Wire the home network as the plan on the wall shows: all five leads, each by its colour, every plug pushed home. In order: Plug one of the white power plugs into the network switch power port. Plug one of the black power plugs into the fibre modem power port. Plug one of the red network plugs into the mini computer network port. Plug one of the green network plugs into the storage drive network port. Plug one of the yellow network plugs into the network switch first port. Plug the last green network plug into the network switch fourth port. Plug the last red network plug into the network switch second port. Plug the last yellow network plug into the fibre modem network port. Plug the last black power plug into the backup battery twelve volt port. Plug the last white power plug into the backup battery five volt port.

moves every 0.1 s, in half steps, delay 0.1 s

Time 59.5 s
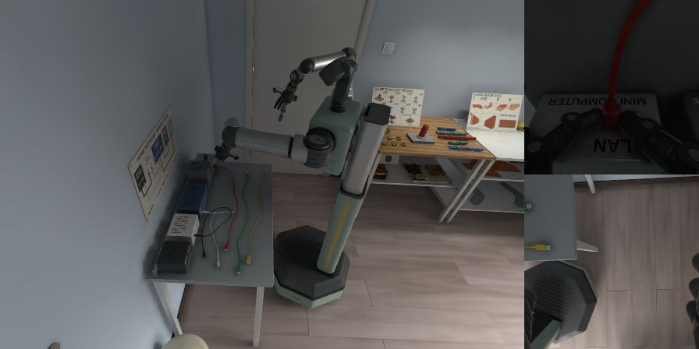C539 R537678618468595499499500600126t500425645i523574647m500574647r477574647e629601646 L443742567457590509484502401011t500515644i523423646m500486646r477422645e478647493

L523468494499504497500t500502500m500499500
L536458491501512498500t500504500m500498500e493470483
L539458491500520500500t500504501i500489494m500496500r500489494
L539468489500530500500t500503501i500483490r500483491
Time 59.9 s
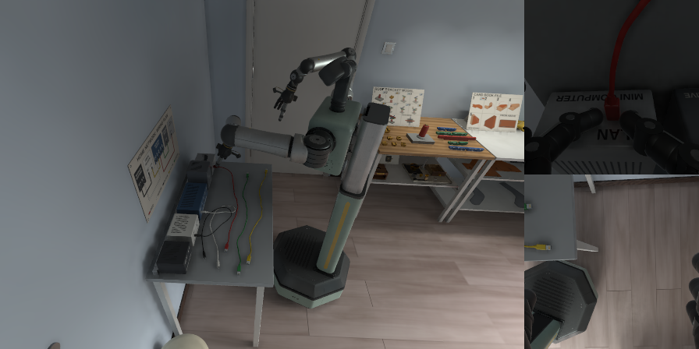C539 R537678618468595499499501600126t500425645i523574647m500574647r477574647e629601647 L448737566458590511480502402014t500516643i523423646m500485646r477422645e478643490

L539478491500534500500t500503501i500483489r500484490
L535490489501536503500t500504501i500487491m500497500r500486490
L535494489501536503500i500490493r500491493
L534498486500536500500i500493495r500493495e493494461
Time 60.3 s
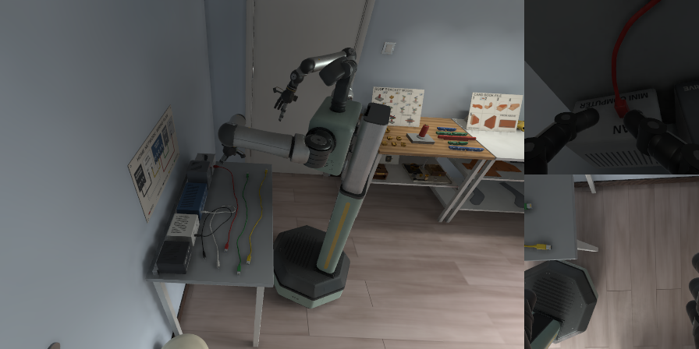C539 R538678618468595499499501600126t500425645i523574647m500574647r477574647e629601647 L456732565461590520457502410021t500520644i523405635m500481646r477405635e476639483

L533500488500536500500i500496497e495492461
L533500488500536500500m500499500r500498499e495498466
L531500487502536501500t500501500e495500466
L531500489502536501500e497498462
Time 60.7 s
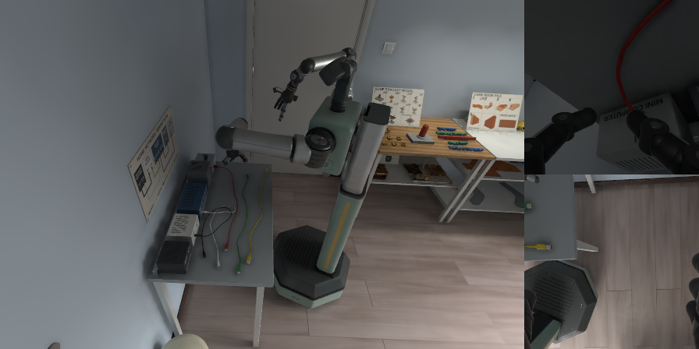C539 R538678618468595499499500600126t500425645i523574647m500574647r477574647e629601647 L464732563467590530435501424025t500522645i523398629m500480646r477398629e475638474

L531502489500536500500r500499499
L529502488500536500500
L531502489502536501500
L531502489502536501500
